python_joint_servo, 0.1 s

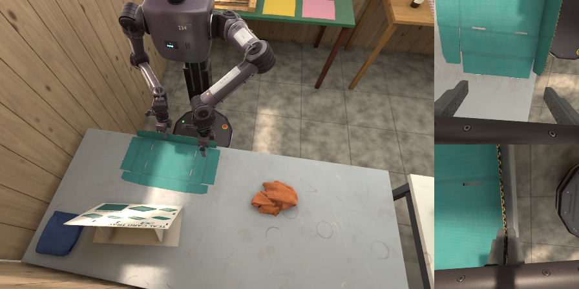R joints -11 16 -37 107 21 -74 -71, 388 -92 41, 30 0 -95, -95 0 -30, 3. L joints 107 33 -127 98 -61 11 -117, 491 182 203, 0 0 -100, -100 0 0, 110. Torso joints 832. Base. Camera 1024 354 1231, -46 -10 -88, -17 99 -3
right.servo_j([-0.191, 0.277, -0.647, 1.876, 0.367, -1.296, -1.233])
right.gripper.move(0.003)
left.servo_j([1.876, 0.579, -2.221, 1.711, -1.064, 0.187, -2.047])
left.gripper.move(0.110)
torso.move(0.832)
base.move(0.000, 0.000, 0.000)

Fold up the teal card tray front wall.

right.servo_j([-0.117, 0.173, -0.623, 1.787, 0.325, -1.440, -1.249])
left.servo_j([1.877, 0.579, -2.221, 1.710, -1.064, 0.189, -2.048])
